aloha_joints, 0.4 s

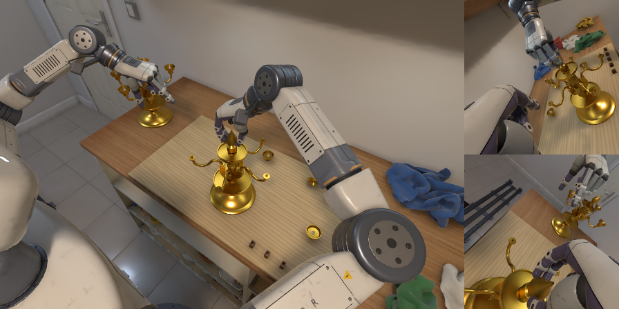R joints 100 27 -77 88 115 -75 -28, 518 0 1136, 0 -1 -100, -1 100 -1, 25, tips 15 27 124, 24 66 125, 7 68 125, -10 40 60, -21 39 54. L joints 93 72 -68 104 125 -68 -33, 493 251 1166, 12 -26 -96, -38 88 -28, 64, tips 15 8 124, 15 -99 126, 6 -43 74, -10 -40 66, -22 -39 59. Torso joints 677. Base. Camera 131 -288 1603, 54 40 -74, 59 -81 -1
[1.622, 1.264, -1.186, 1.815, 2.189, -1.187, -0.571, 0.67, 0.015, 0.008, 0.124, 0.015, -0.099, 0.126, 0.006, -0.043, 0.074, -0.010, -0.040, 0.066, -0.022, -0.039, 0.059, 1.738, 0.476, -1.347, 1.529, 2.007, -1.307, -0.486, 0.26, 0.015, 0.027, 0.124, 0.024, 0.066, 0.125, 0.007, 0.068, 0.125, -0.010, 0.040, 0.060, -0.021, 0.039, 0.054, 0.677, 0.000, 0.000, 0.000]

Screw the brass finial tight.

[1.623, 1.261, -1.186, 1.813, 2.187, -1.188, -0.569, 0.67, 0.015, 0.008, 0.124, 0.015, -0.101, 0.125, 0.006, -0.043, 0.074, -0.010, -0.040, 0.066, -0.021, -0.039, 0.059, 1.970, 0.541, -1.593, 1.817, 1.605, -1.115, 0.594, 0.10, 0.016, 0.046, 0.118, 0.023, 0.057, 0.123, 0.005, 0.057, 0.122, -0.010, 0.041, 0.057, -0.021, 0.040, 0.053, 0.677, 0.000, 0.000, 0.000]
